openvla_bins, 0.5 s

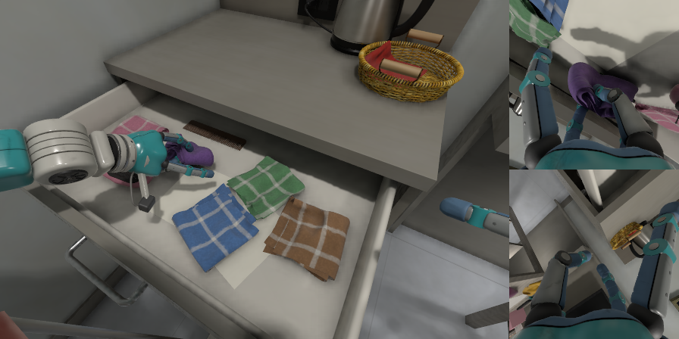R 251 50 183, 24 -16 96, 18 -96 -21, 16, tips 0 -15 123, 96 0 109, 0 15 123, -96 0 108. L -145 -33 502, 50 -5 86, -45 84 31, 4, tips 0 6 125, 76 0 121, 0 -11 126, -76 0 122. Base. Head 31 49. Camera 409, 0 -66 -75

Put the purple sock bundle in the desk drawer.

128 128 128 128 128 128 33 128 128 128 128 128 128 128 128 128 128 128 128 133 137 130 118 125 125 0 128 128 128 128 128 128 128 128 128 128 128 128 128 128 128 128 128
